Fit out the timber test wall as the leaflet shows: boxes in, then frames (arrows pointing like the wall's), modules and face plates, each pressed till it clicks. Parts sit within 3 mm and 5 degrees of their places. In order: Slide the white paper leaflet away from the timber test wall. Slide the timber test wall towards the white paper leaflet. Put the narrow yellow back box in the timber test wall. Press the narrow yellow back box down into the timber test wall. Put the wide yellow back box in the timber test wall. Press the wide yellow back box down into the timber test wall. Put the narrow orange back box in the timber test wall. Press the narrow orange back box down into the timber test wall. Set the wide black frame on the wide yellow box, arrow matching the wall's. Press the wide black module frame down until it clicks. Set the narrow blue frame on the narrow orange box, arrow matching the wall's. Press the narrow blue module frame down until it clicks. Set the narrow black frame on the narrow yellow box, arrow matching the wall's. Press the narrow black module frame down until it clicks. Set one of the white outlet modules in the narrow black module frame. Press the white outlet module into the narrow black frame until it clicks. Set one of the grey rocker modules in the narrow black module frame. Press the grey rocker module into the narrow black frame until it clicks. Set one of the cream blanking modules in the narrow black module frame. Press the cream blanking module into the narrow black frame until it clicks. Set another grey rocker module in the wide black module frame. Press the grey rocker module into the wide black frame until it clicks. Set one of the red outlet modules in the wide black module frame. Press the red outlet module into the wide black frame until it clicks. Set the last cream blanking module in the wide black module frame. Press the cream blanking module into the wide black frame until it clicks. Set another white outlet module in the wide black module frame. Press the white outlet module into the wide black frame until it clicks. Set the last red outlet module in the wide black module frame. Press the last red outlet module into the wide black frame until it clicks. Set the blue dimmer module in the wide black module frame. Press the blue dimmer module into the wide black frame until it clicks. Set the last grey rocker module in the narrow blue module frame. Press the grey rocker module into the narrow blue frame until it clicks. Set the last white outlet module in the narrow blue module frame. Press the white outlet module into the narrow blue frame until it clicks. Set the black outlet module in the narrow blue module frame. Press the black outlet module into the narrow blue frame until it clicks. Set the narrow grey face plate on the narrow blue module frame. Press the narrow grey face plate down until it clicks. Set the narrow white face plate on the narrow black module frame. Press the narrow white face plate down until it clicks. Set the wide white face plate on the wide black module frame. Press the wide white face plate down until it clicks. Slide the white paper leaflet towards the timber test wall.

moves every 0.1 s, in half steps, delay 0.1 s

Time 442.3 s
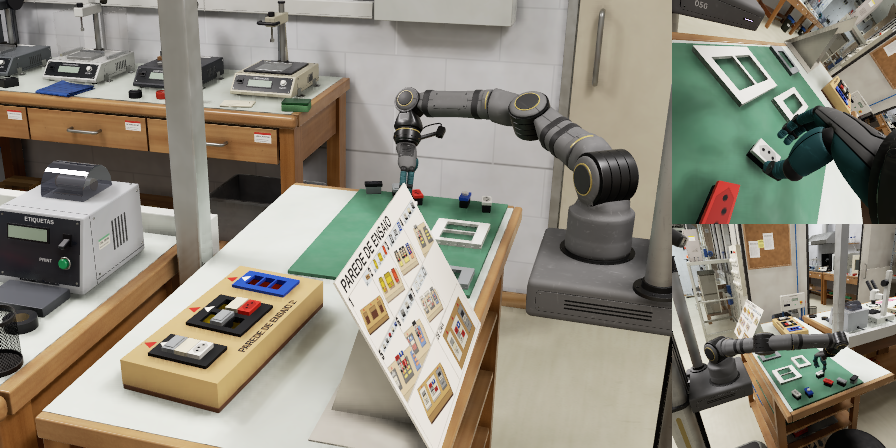C522 R542679749500600500479500402036t513515604i518564605m504564605e606627728

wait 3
R498500499
hold
hold
R500506497
R500514497
R500524497
R500530500
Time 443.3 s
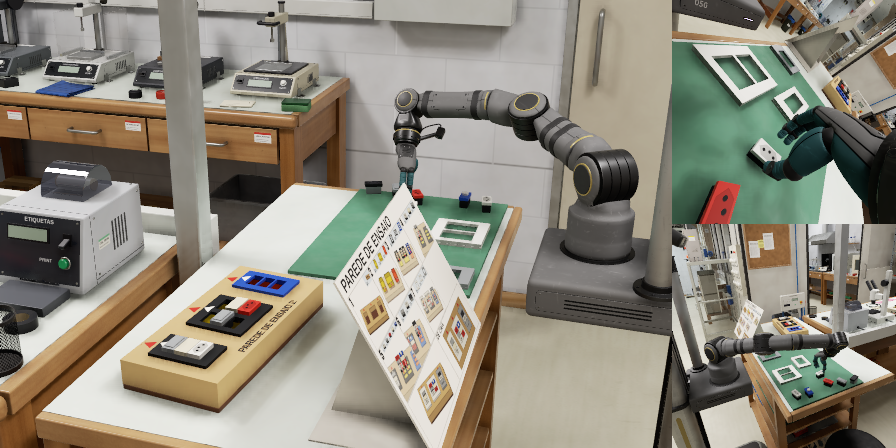C522 R542680748500600500479500402036t513515604i518564605m504564605e606628728

R500528500
R500522500t500502500i500498500m500498500
R500514500t500508500i500492500m500492500
R500508500t500503500i500496500m500497500
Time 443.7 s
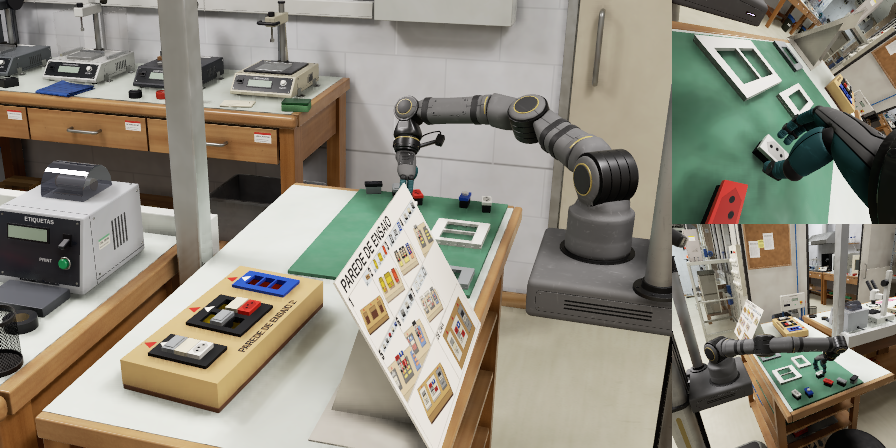C522 R541685748500600500479500402034t513516604i518563605m504563605e606630729

R500504500t500505499i500497500
Rt500501500i500498500m500499500
Rt500503500i500495500m500496500
Rt500503500
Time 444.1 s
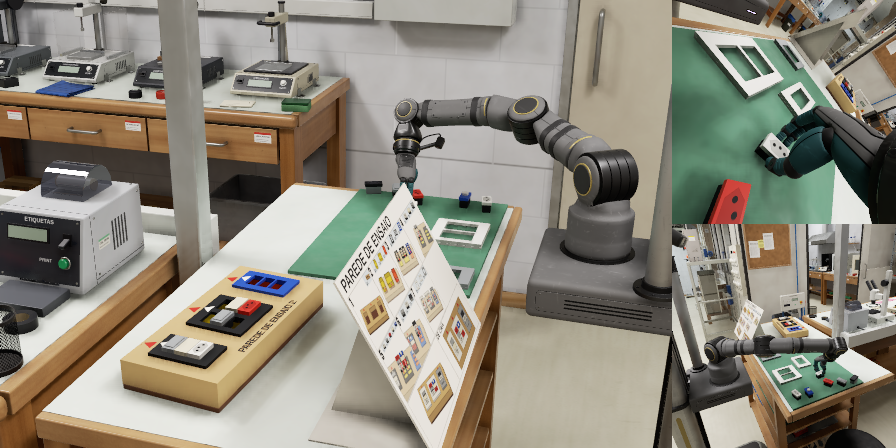C522 R542686748500600500479500402025t513521604i518558605m504559605e606630729

Rt500504500i500496500m500496500
Rt500501500i500499500m500501500
Rt500505499i499497499m500500499
R500498500t500509498i499494498m500498499
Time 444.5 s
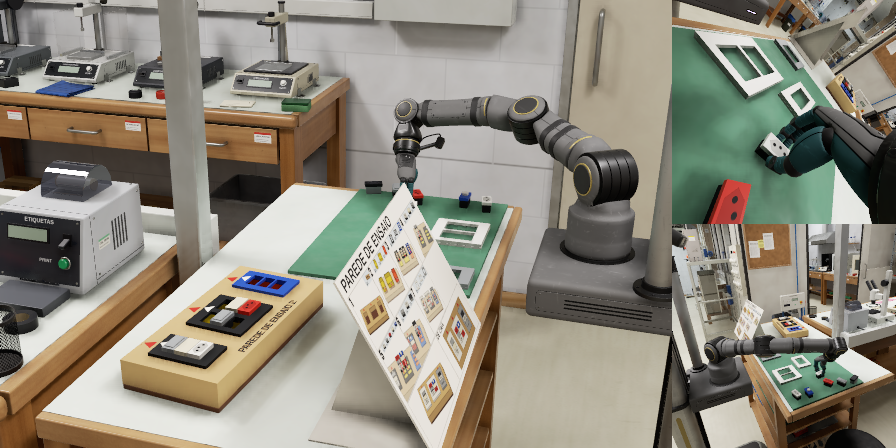C522 R542686748500600500479500402021t513522605i518555606m504556605e606630729

R500486500t501510497i500493498
R500474500t501510497i500493498m500497499
R500460500
R500456500m500497499
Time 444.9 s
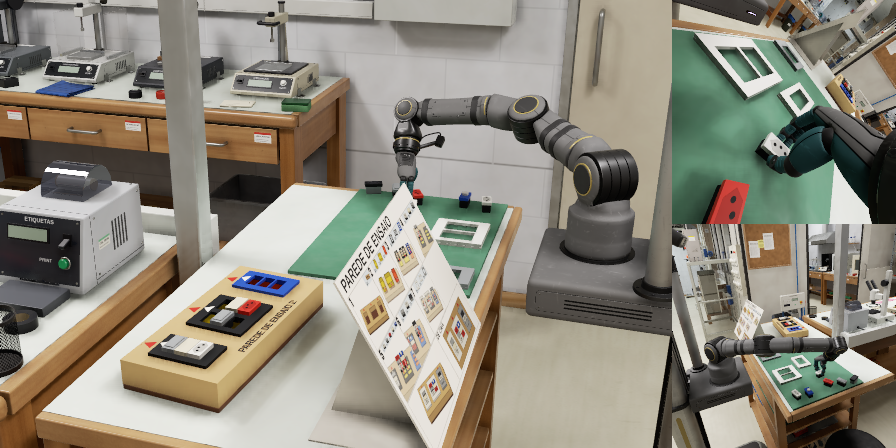C522 R542684748500600500479500402019t513523604i518555605m504556605e606629729

R500464500i499492498
hold
hold
hold
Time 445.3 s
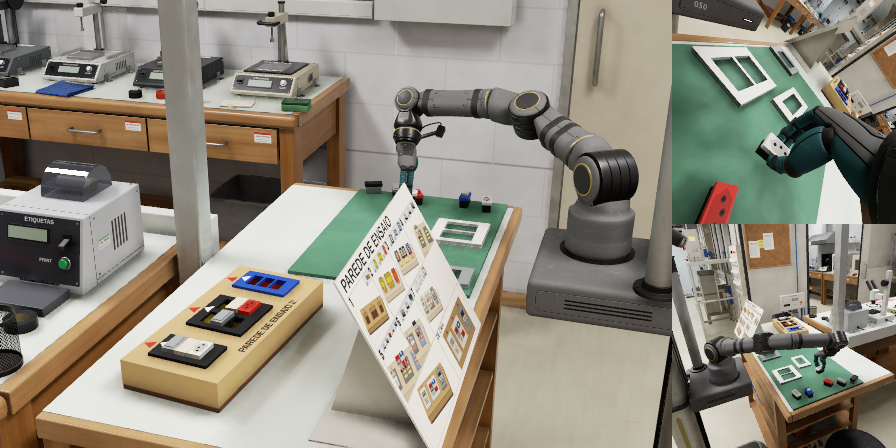C522 R542678748500600500479500402019t513523604i517554605m504556604e606627728

hold
B500502500
B500510500
B500522500
B500534501
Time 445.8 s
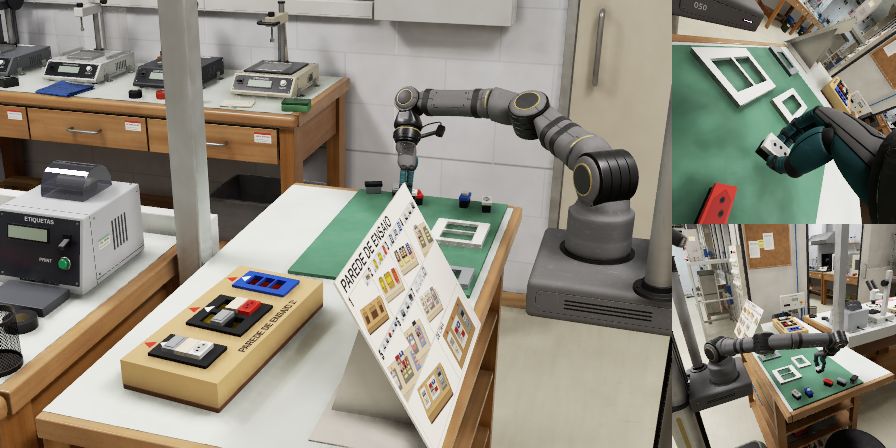C522 R541678747500600500479500402019t513523604i517554605m504555604e605627725

B500545501
B499554501
B499562501
B499568501
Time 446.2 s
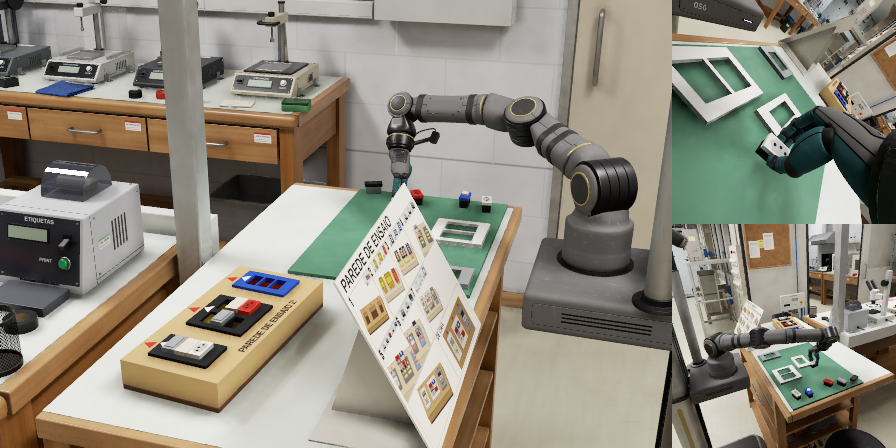C522 R535678729500600500479500402019t513523604i517554605m504555604e598627705

B500572501
B500573501
B500572501
B499570501
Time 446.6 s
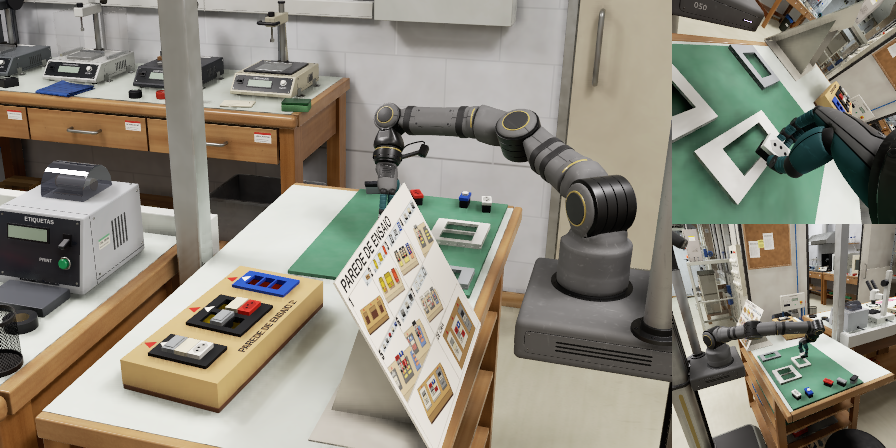C522 R526678705500600500480500402019t513523604i517554605m504555604e591627685

B499565501
B500558501
B500548500
B500538500
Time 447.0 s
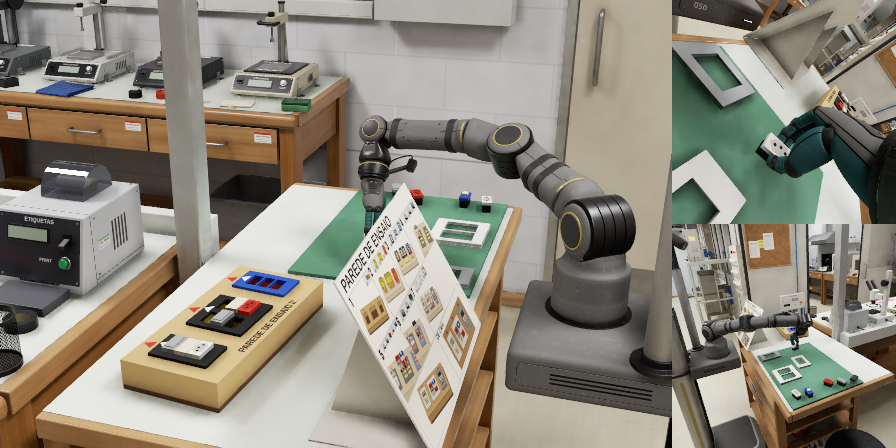C522 R518678680500600500480500402019t513523604i517554605m504555604e583627660

B500527500
B500515500
hold
hold
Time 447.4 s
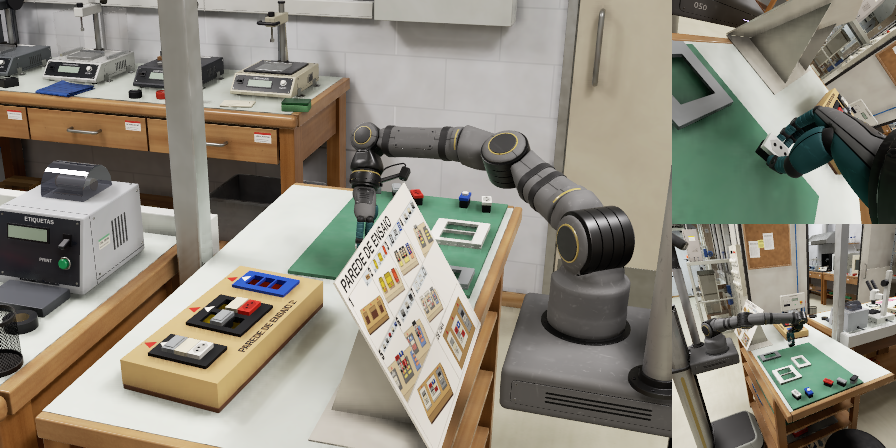C522 R514678668500600500480500402019t513523604i517554605m504555604e579627649

R500500503
hold
hold
hold
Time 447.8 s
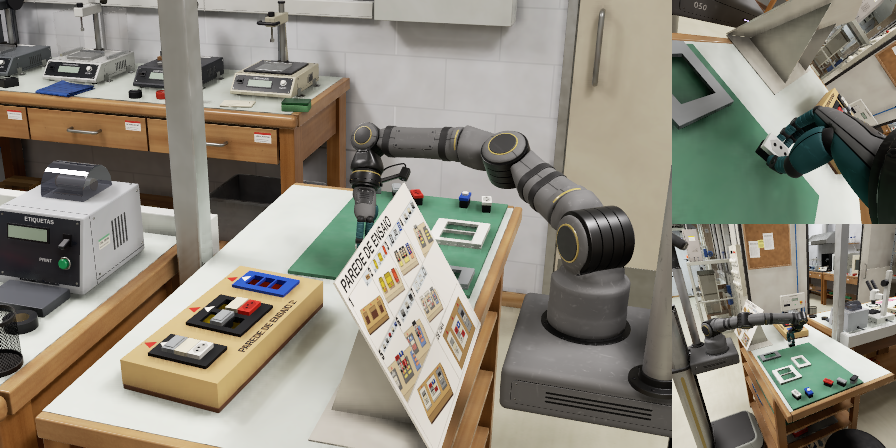C522 R514678669500600500480500402019t513523604i517554605m504555604e579627649

R488494483500506500500
R472488462500516500500
R449480430500532500500
R431472405500548500500
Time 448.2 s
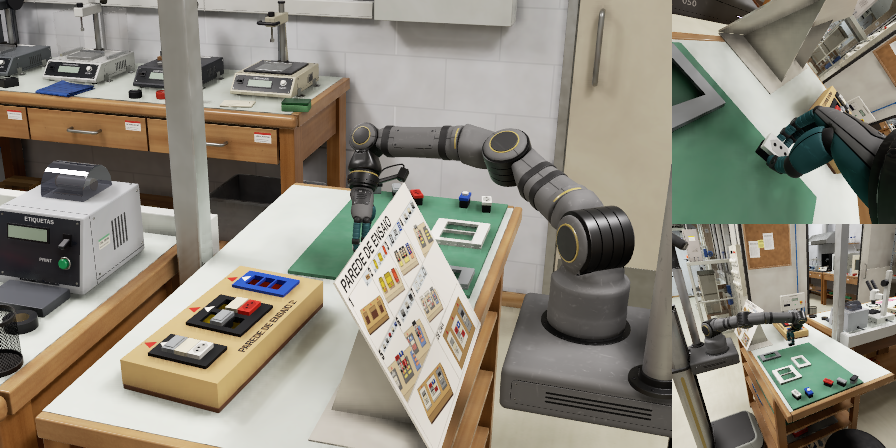C522 R511677664500600500473500404019t513523604i517554605m504555604e580624649

R416466385498564499500
R409464374497578500500
R409464374497586500500
R412468377496590502500
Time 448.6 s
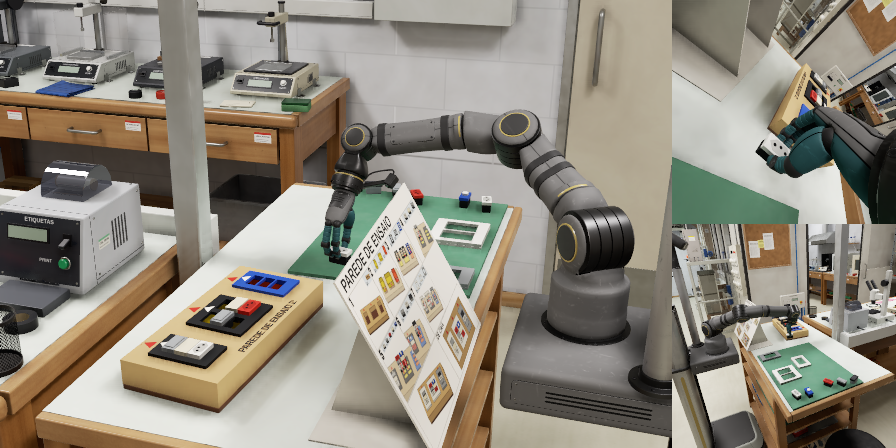C522 R498673648501600500444501417019t513523604i517554605m504555604e583616647

R416474382497590503500
R417480383497590503500
R418484386499590502500
R418486386499590502500
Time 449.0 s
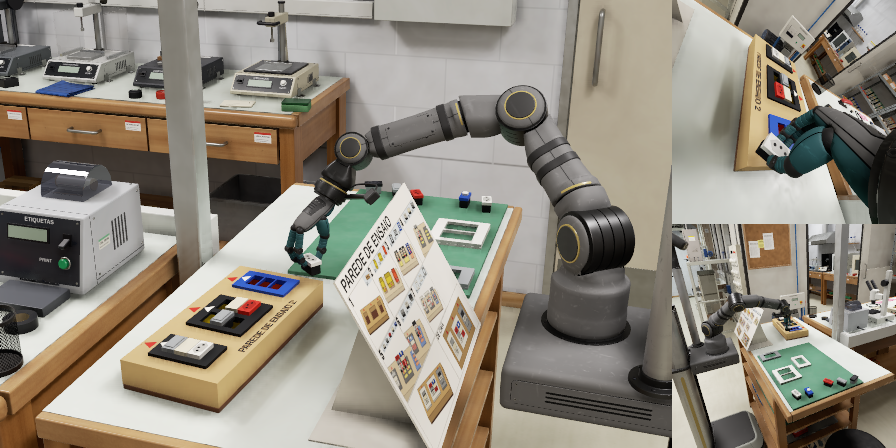C522 R485669629501600499411500454019t513523604i517554605m504555604e582602637

R416488385499590502500
R414486381499588504500e432462346
R408484376499586504500e428488348
R406482372499580507500
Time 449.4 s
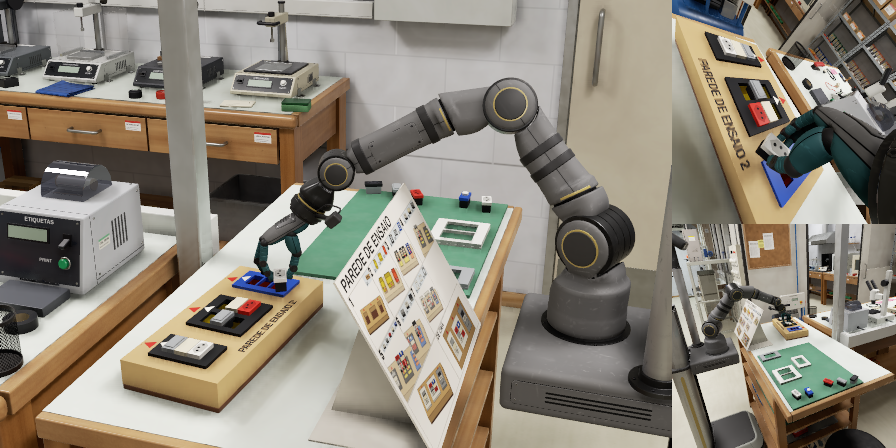C522 R471668611501600497400501502019t513523604i517554605m504555604e571592616

R411490381501568506500
R424498397501552506500
R447510429502534504500
R470520458
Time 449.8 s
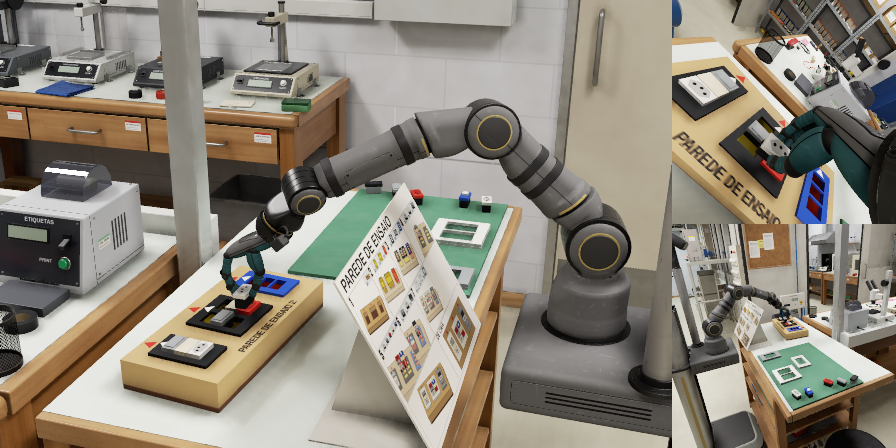C522 R456667591498600497408499540019t513523604i517554605m504555604e557598593

R487522481502508501500
R495520493502504501500
hold
hold
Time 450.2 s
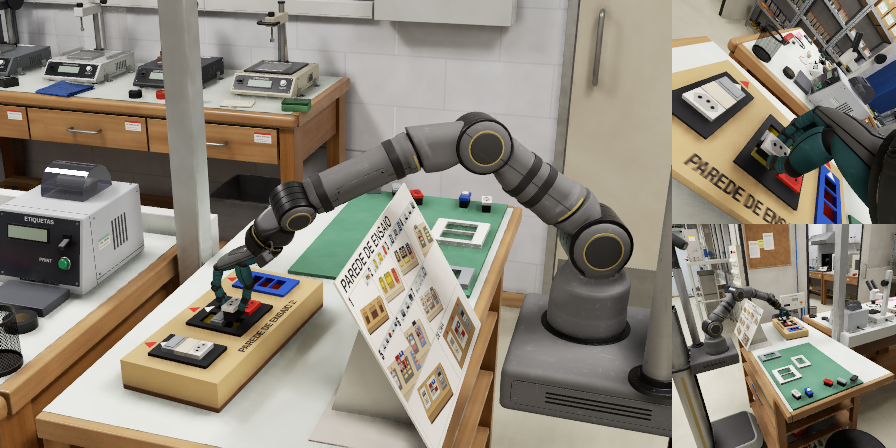C522 R454670589497600498410499543019t513523604i517554605m504555604e555600591

hold
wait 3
R502498504
hold
hold
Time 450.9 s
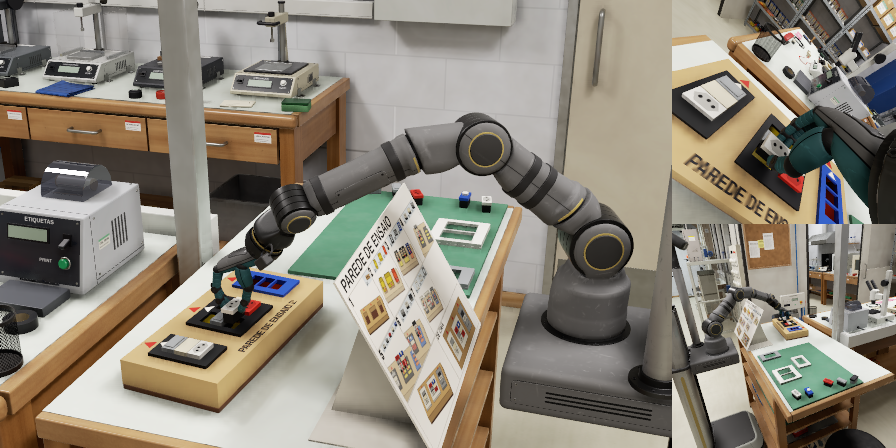C522 R454671589497600498410498543019t513523604i517554605m504555604e555601590

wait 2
R500502503
R500506503
R500508503
R499508502
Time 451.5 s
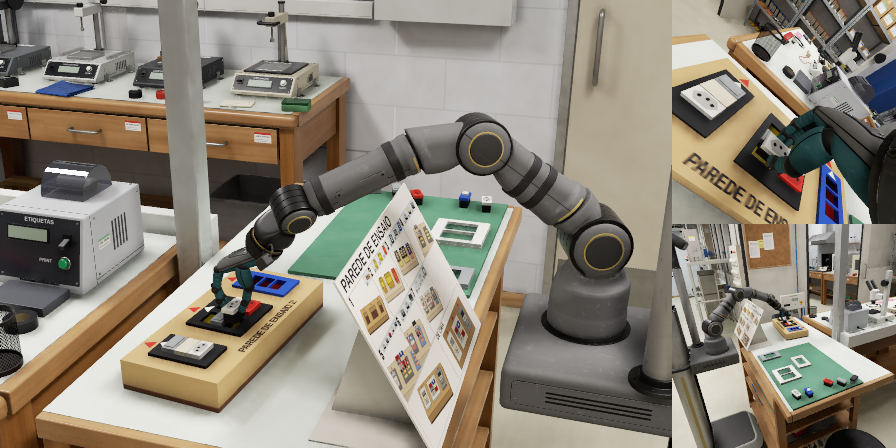C522 R454672589497600498410498543019t513523604i517554605m504555604e555601590

R500508500
R500508500
R502508501
hold
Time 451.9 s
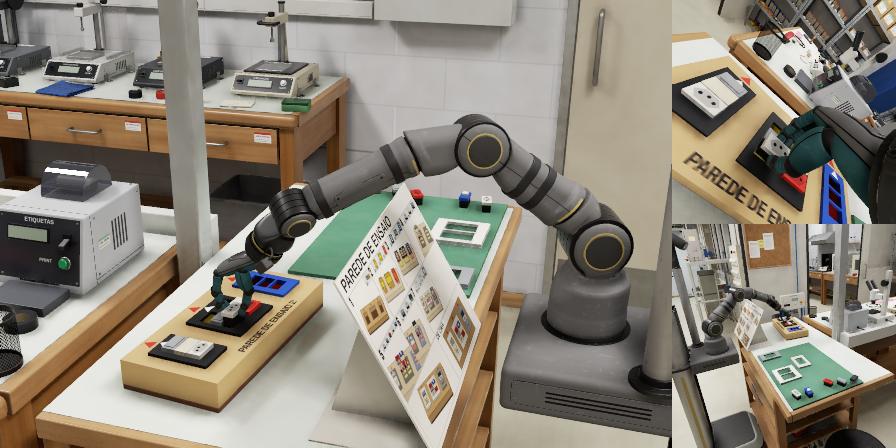C522 R454673589497600498410498543019t513523604i517554605m504555604e555601590

R500506503
hold
hold
R502500501
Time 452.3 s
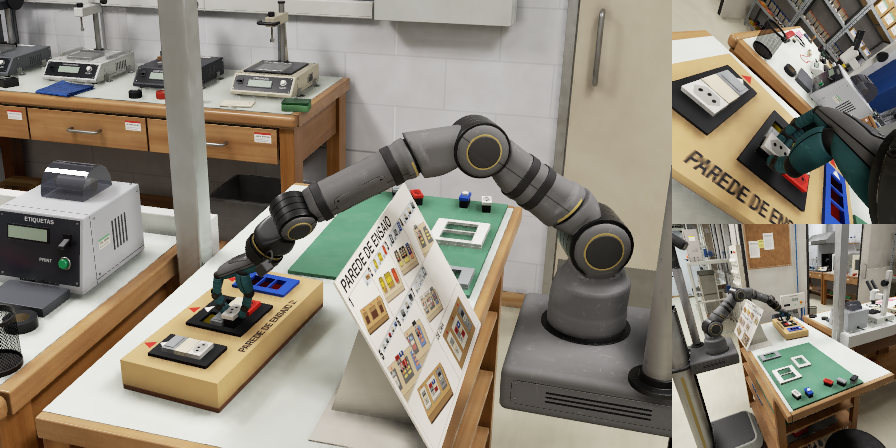C522 R454674589497600498410498543019t513523604i517554605m504555604e554602590

R502500501
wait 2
Rt501505499i500496499m500499500
R502498501t500501500i500500501m500499500
Rt500499500i500501500m500501500
Rt500498500i500502500m500502500
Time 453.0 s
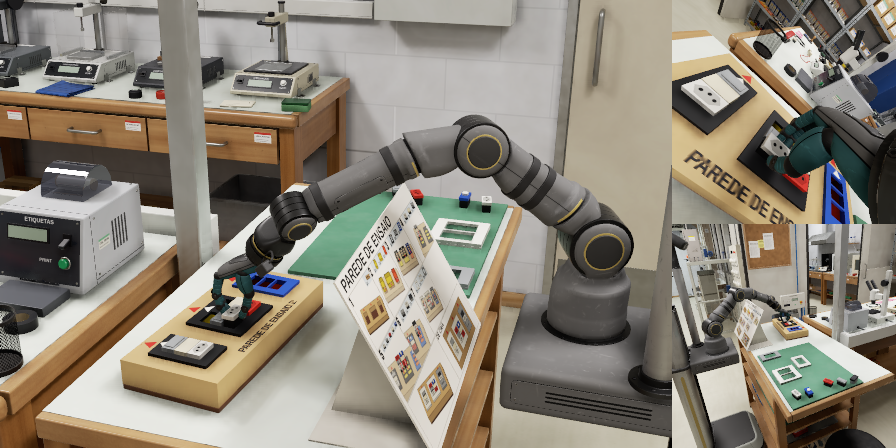C522 R454674589497600498410498543020t513523604i517555606m504556605e554602590

Rt500498500m500503500
Rt500498500i500503500m500503500
Ri500503500
Ri500503500
